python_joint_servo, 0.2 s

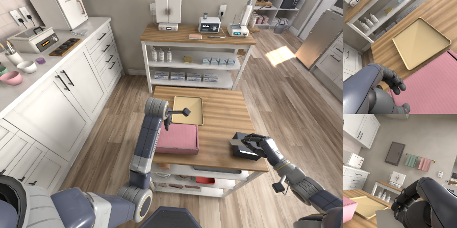R joints 102 70 -134 93 30 41 40, 431 -300 961, 59 52 -61, 67 11 74, 0, tips 14 44 123, 24 52 125, 6 52 125, -10 43 56, -22 42 51. L joints -38 28 22 94 -16 -90 12, 507 52 947, -12 -4 -99, -99 1 12, 24, tips 15 -27 124, 23 -67 126, 6 -66 125, -10 -40 66, -21 -39 60. Torso joints 654. Base. Head 4 50. Camera 109 3 1511, 64 5 -77, 7 -100 0
right.servo_j([1.780, 1.217, -2.334, 1.614, 0.523, 0.712, 0.694])
right.gripper.move(0.000)
right.move_thumb(0.014, 0.044, 0.123)
right.move_index(0.024, 0.052, 0.125)
right.move_middle(0.006, 0.052, 0.125)
right.move_ring(-0.010, 0.043, 0.056)
right.move_little(-0.022, 0.042, 0.051)
left.servo_j([-0.667, 0.485, 0.383, 1.642, -0.280, -1.566, 0.211])
left.gripper.move(0.024)
left.move_thumb(0.015, -0.027, 0.124)
left.move_index(0.023, -0.067, 0.126)
left.move_middle(0.006, -0.066, 0.125)
left.move_ring(-0.010, -0.040, 0.066)
left.move_little(-0.021, -0.039, 0.060)
torso.move(0.654)
base.move(0.000, 0.000, 0.000)
head.move(0.070, 0.871)

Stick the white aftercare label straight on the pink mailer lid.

right.servo_j([1.800, 1.032, -2.333, 1.677, 0.546, 0.604, 0.602])
right.move_thumb(0.015, 0.055, 0.119)
right.move_index(0.022, 0.048, 0.122)
right.move_middle(0.005, 0.044, 0.121)
left.servo_j([-0.667, 0.484, 0.383, 1.646, -0.280, -1.567, 0.211])
left.move_thumb(0.014, -0.027, 0.124)
left.move_index(0.023, -0.066, 0.125)
head.move(0.068, 0.872)
